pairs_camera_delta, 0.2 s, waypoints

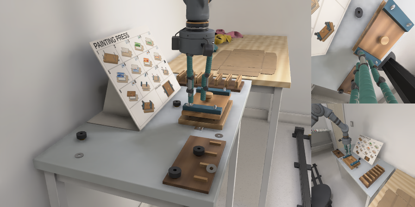R 120 -24 905, 2 93 38, 58 -32 75, 34. Base. Camera 416, -2 -93 -37

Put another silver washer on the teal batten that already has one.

position x=+22 y=+3 z=-29 rotation rx=+0.5 ry=+21.3 rz=+8.6 | base forward=+0 left=+0 turn_left=+0.0
